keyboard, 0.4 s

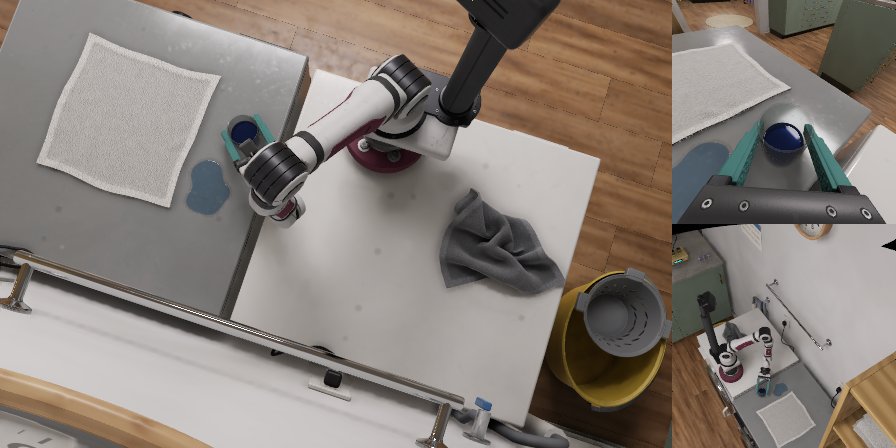R -177 1408 359, -38 58 72, 88 0 47, 58. Camera 1441, 0 99 12, 100 0 0

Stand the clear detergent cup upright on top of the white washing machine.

> a3 r26 s12 q2 x4
